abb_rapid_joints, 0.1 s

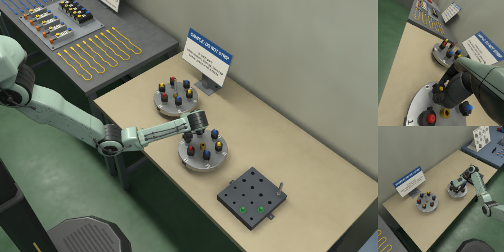R joints 31 32 74 38 -104 -81, 626 -190 989, 0 0 -100, 50 87 0, 16, tips 20 31 149, 20 78 150, 8 54 76, -14 51 67. Torso joints 768. Base. Camera -74 -1051 2328, 42 51 -75, 77 -64 0
MoveAbsJ [31.5,32.4,73.8,38.4,-103.8,-81.2], vmax, fine, tool0;
g_MoveTo 16.1;
Set_thumb [20.5,30.8,148.7];
Set_index [20.4,78.0,150.0];
Set_middle [8.2,53.9,76.0];
Set_ring [-13.5,50.9,67.4];
Set_torso [768.0];
Set_base [0.0,0.0,0.0];

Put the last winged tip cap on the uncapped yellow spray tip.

MoveAbsJ [31.5,32.2,73.3,38.3,-103.2,-81.6], vmax, fine, tool0;
g_MoveTo 0.7;
Set_thumb [20.9,42.6,145.8];
Set_index [21.8,67.1,147.3];
Set_middle [8.2,54.1,76.1];
Set_ring [-13.5,51.0,67.3];
